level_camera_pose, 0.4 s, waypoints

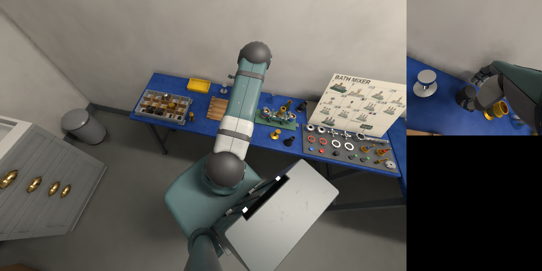R 244 794 789, -12 99 6, 47 0 88, 52, tips 15 13 125, 21 80 125, 4 80 125. Base. Head -38 62. Camera 856, 0 88 47, 100 0 0
R561698447488599506547500588052t500500500i500500500m500500500 B500500500 E500500

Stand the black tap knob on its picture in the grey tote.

R561700447488599506547500588051 E499500
